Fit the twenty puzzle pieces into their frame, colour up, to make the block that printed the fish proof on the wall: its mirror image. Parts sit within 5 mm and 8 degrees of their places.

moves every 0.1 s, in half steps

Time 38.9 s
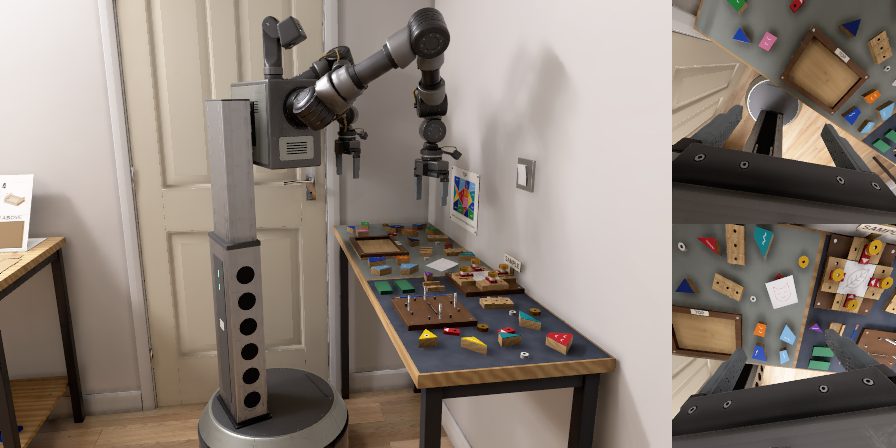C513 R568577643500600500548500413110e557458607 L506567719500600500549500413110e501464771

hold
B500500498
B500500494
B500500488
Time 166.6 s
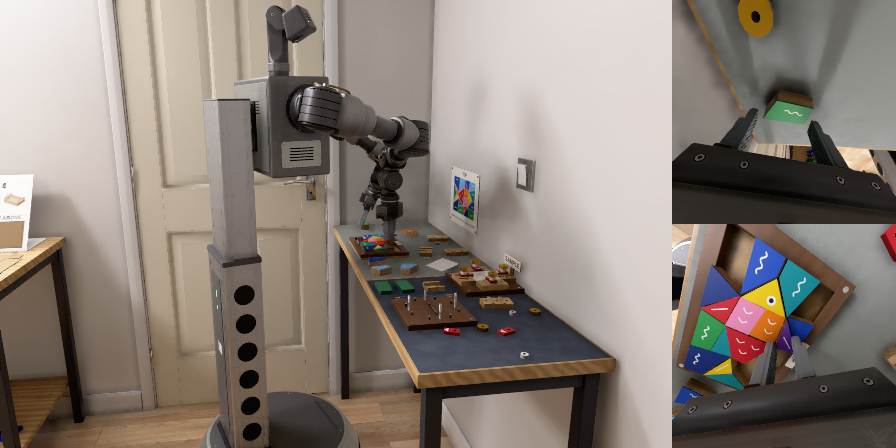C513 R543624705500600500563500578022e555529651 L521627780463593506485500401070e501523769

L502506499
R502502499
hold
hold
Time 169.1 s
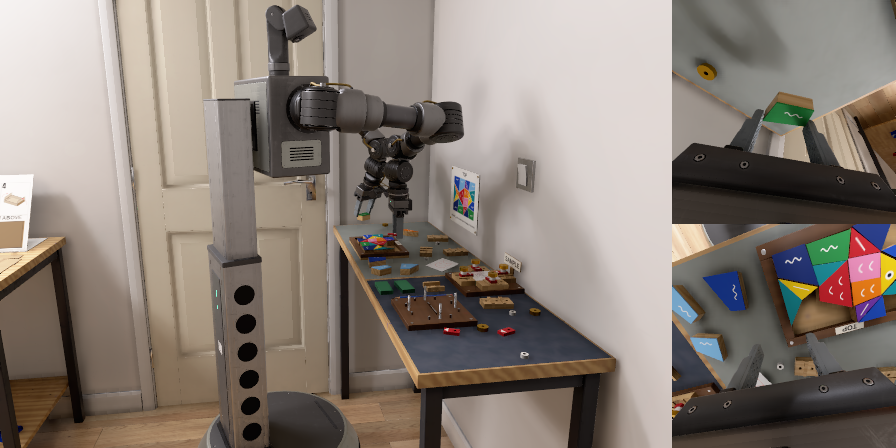C513 R547612671500600500489500599060e574516625 L521613766477593530421500438056e503506770

R508502434498460501500 L499498467500540500500
R508502434500460500500 L499500467500540500500
R508500436500460500500 L502498468500540500500
R509506433500462500500 L499500467500540500500
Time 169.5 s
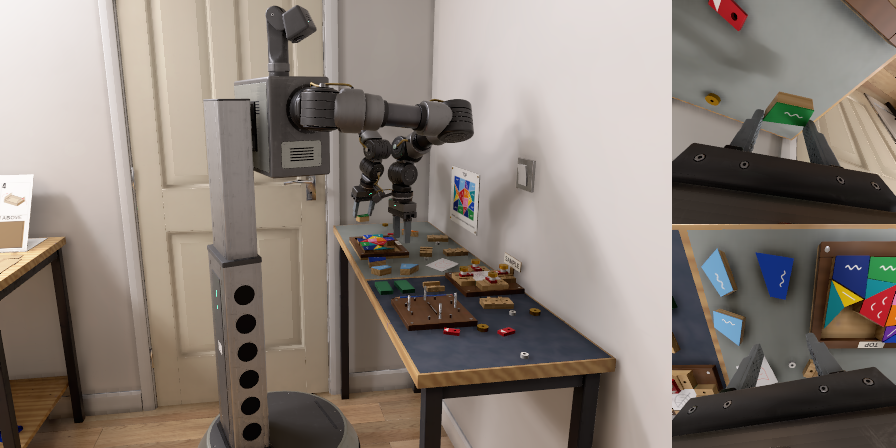C513 R549612657500600500462500592060e578515614 L521613759486593535407500463056e505505766

R508508434500462500500 L499500467498540501500
R508510434500460500500 L498500465498540501500
R507516437498460501500e508500449 L499498467500540500500
R507522438498462501500 L499500467500540500500
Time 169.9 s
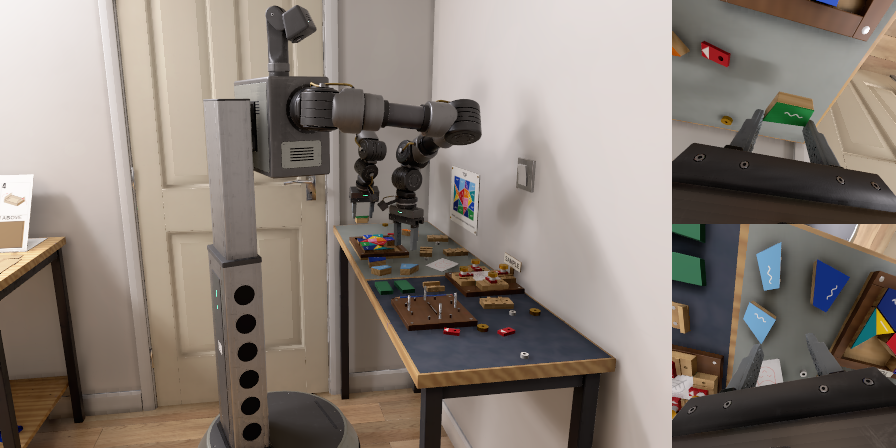C513 R551615644500600500438500578060e580515602 L521613752496593538400500491056e508504764

R506526448500466500500 L501500466500540500500e506512495
R505530460500468500500 L498500465500540500500e503516496
R503528479500476500500 L499500467500540500500e505510493
R502524490500484500500 L500500469500542500500e512500488
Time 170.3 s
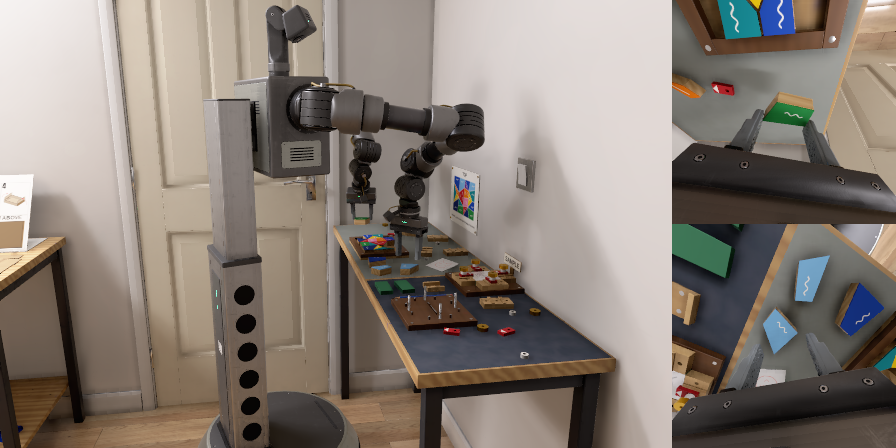C513 R551620637500600500424500565060e581518595 L521613746506593537401500516056e509506762

R500514496500492500500 L499502467500540500500
L499500467500540500500
L501498466500540500500
L499500467500540500500
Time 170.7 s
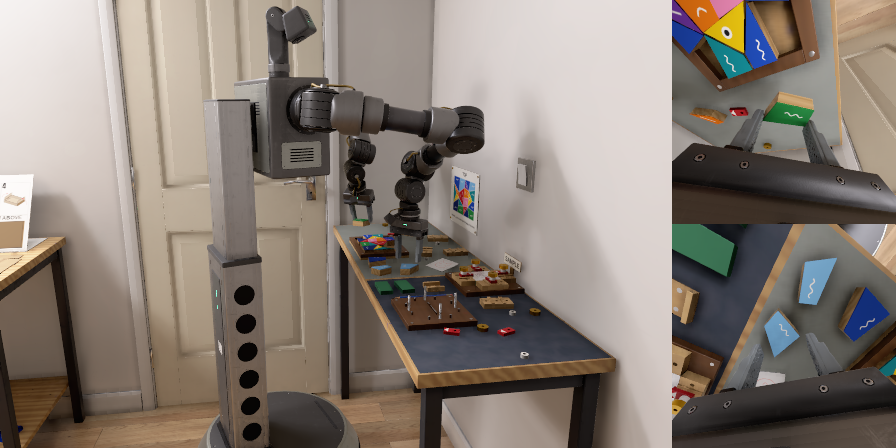C513 R551622637500600500422500563060e581520594 L521613738517593533411500547056e511507759

L499502467500540500500
L499502467500540500500
L501500466500540500500
L501500466500540500500e493522512
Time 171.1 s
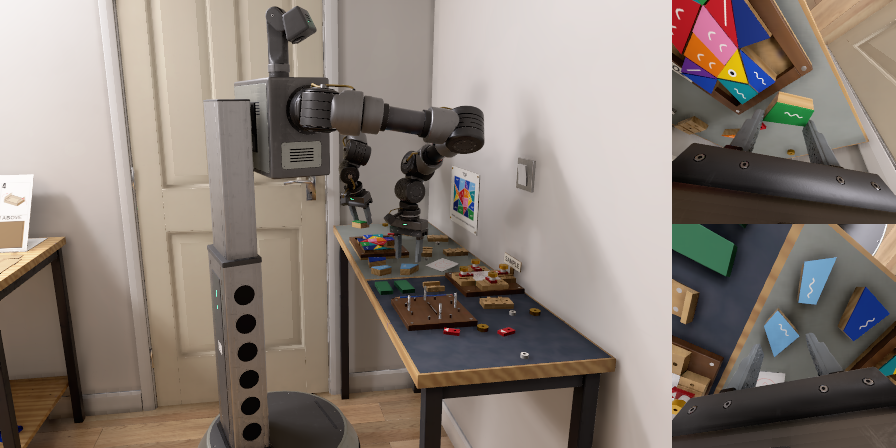C513 R551622637500600500422500563060e581520594 L521613732526593527428500570056e512508757

R500500500 L499502467498540501500e484526517
L497504468498540501500e487520515
L498504470500540500500
L499502467500540500500
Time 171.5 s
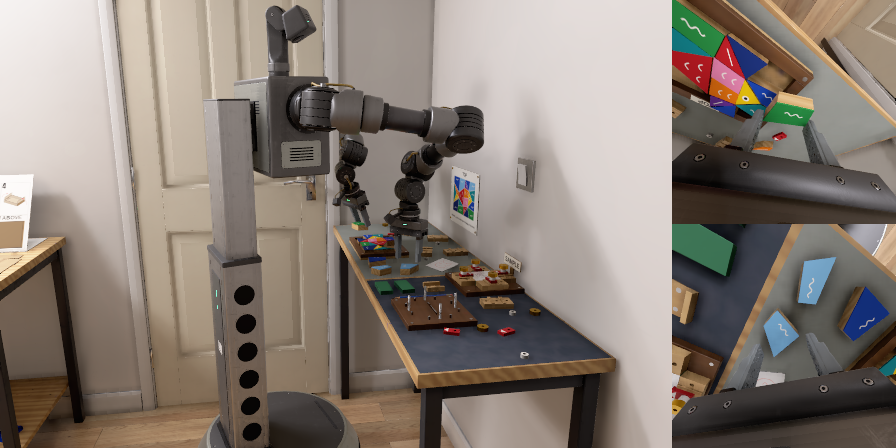C513 R551622637500600500422500563060e581520594 L521614725532593519451499587056e510512760

L500504464500540500500e481532520
L501506466500540500500e474540528
L498510474500536500500e475534530
L500510478499532498500e480520523
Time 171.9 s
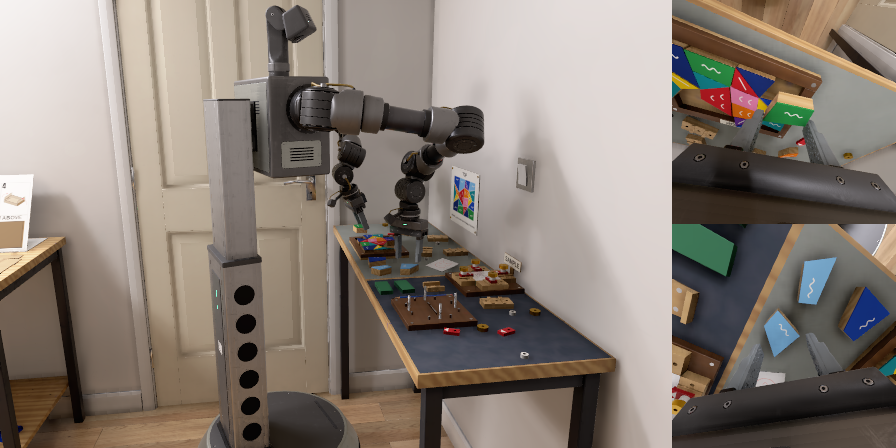C513 R551622637500600500422500563060e581519594 L521616719536593510475499597056e506518764

L499510485500524500500e481518520
L500508491500518500500e482514518
L500506496e488510512
Le496504506
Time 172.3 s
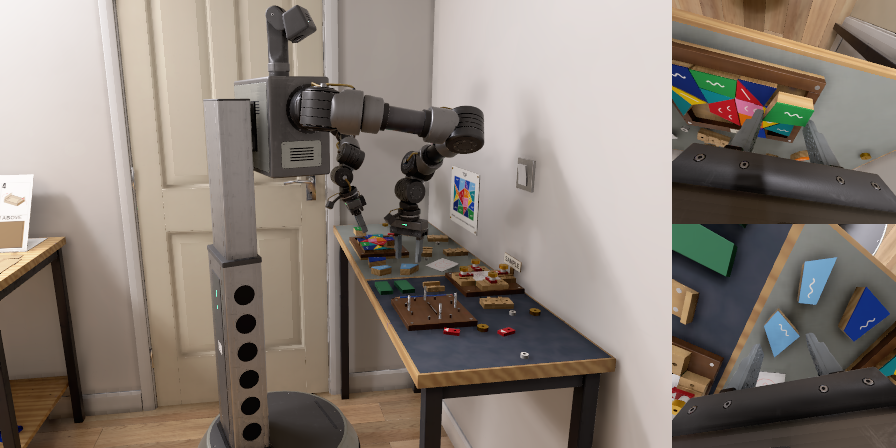C513 R551622637500600500422500563060e581520594 L521617717537593506486499599056e503521767

hold
hold
hold
L498502501500502500500
L499506503
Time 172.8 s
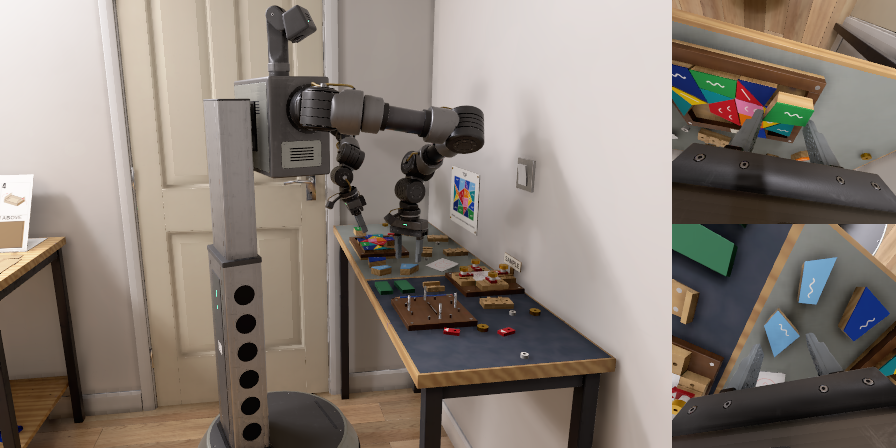C513 R551622637500600500422500563060e581519594 L521618717537593506487499599056e503521768

L499516503
L501520502
L503516496
L507508492
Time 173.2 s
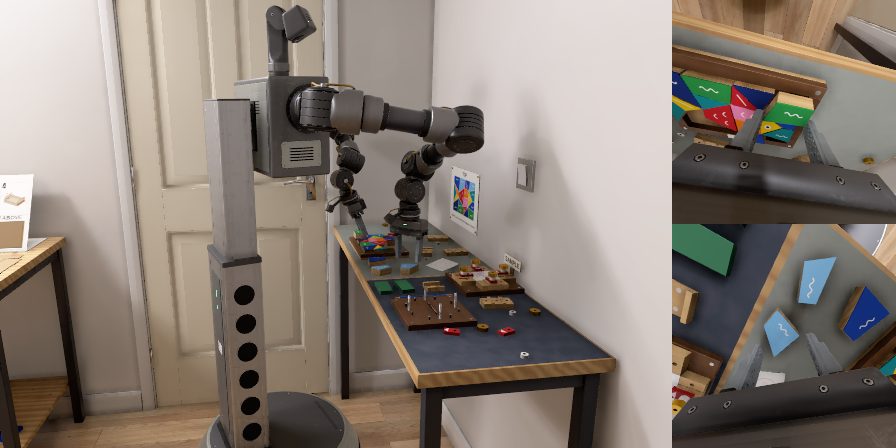C513 R551622637500600500422500563060e581519594 L521621717537593505487499599056e501524769

R500506500 L507504492
R500512500499498498500 L504504496
R498518501 L502506499
R498520501 L500508500
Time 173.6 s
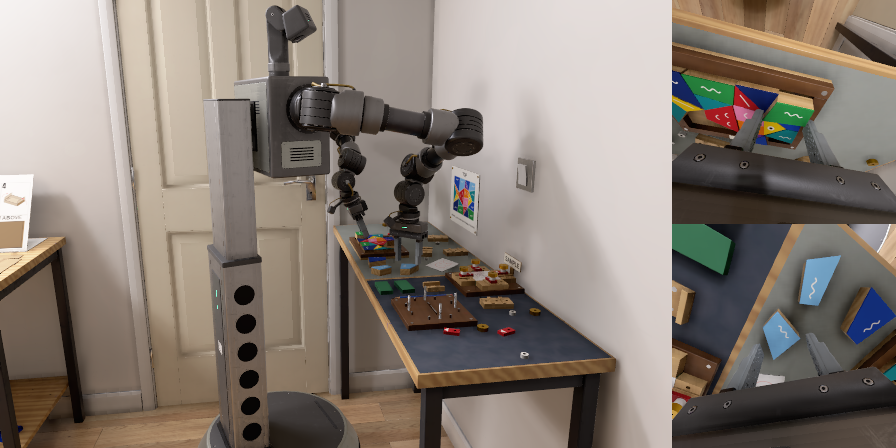C513 R551624637500600500422501562060e580521595 L522622716537593505487499599056e502525768

R500518500
R500512500 L498502501
R499508498 L498502501
hold
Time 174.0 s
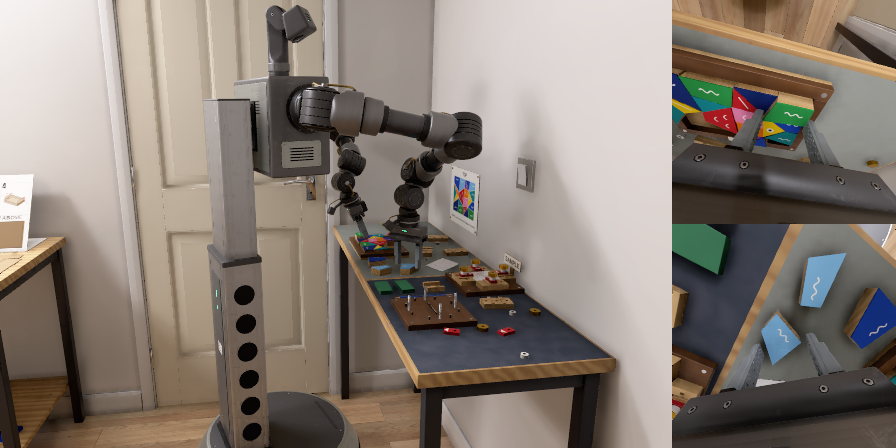C513 R551627637500600500422501562060e580523595 L522623716537593505487499599056e501526768

hold
hold
R500500500500500500480 L500500500500502500514
hold
hold
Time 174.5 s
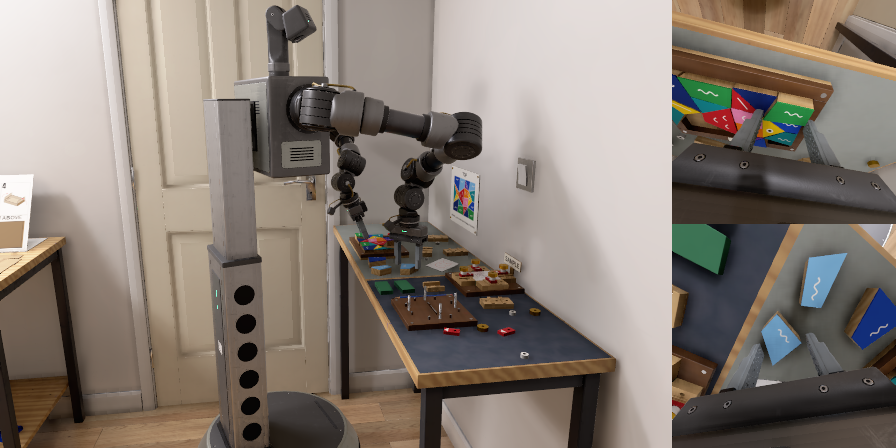C513 R551627637500600500422501562060e580524595 L522623716537593505487499599057e501526768

hold
hold
hold
R501490502500500500494 L500494500498496501500
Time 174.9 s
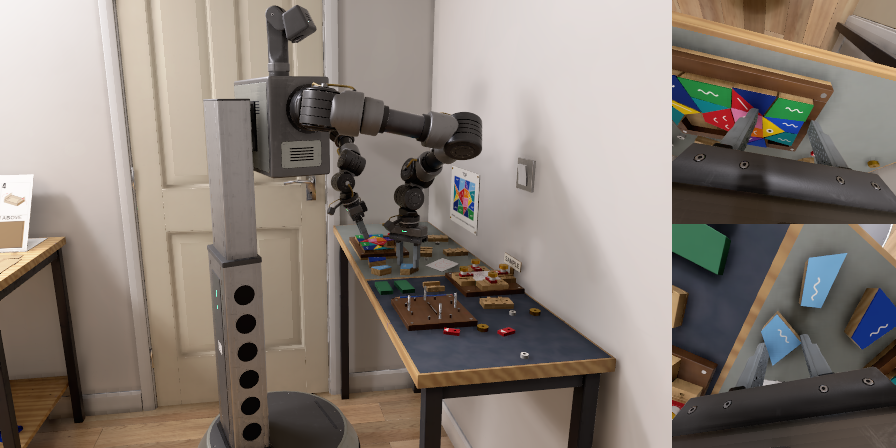C513 R551627637500600499422501562045e580524595 L522623716537593505487500599070e501526768

R499474503 L500486500498492501500
R500464504500508500500 L504478503499486503500
R498468505500520500500 L507476505499478503500
R498476510500530500500 L514476511500470504463
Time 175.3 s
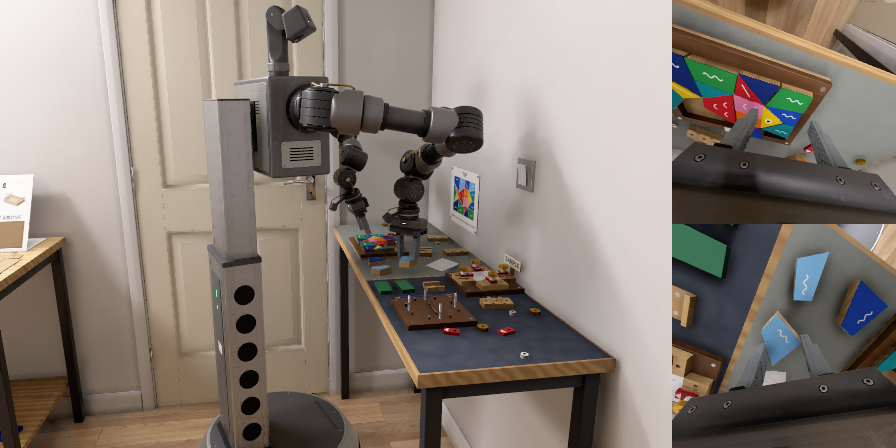C513 R551621638500600500427501569045e581520595 L523619717535593508476501597070e504523766

R496478515500536500500 L520478513499464507500
R497478521500540500500 L527480518499460507500e526464476
R497480526500540500500 L528484520498460505500
R497484526500538500500 L528488520498462505500
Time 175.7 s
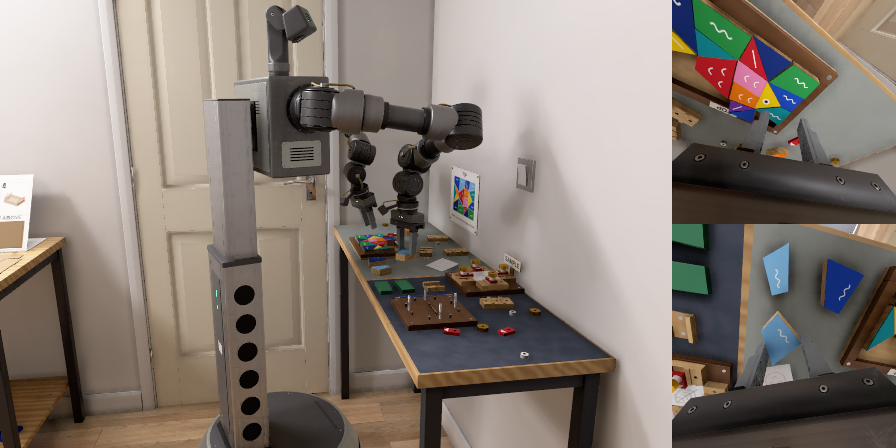C513 R551617642500600500449501586045e581518599 L528615721527595516450500587034e508517762

R498486528500540500500e500490522 L528490520496462506500
R496490529500540500500e499492525 L530492521496462504500
R495492527500538500500e498496523 L530494521496462504500
R496492529500538500500e496500524 L530496521496460504500
